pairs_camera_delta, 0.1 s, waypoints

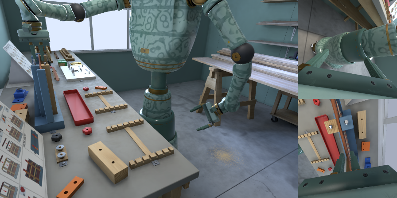R -493 -182 821, -5 92 40, -87 16 -47, 18. L 271 121 1067, -77 45 45, -21 -85 49, 110. Base. Camera 1258, 4 -92 -39

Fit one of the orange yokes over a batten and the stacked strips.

R: position x=+11 y=-26 z=+11 rotation rx=-0.2 ry=+0.2 rz=-0.1 grip=+34 | L: position x=+0 y=+0 z=+0 | base forward=+0 left=+0 turn_left=+0.0
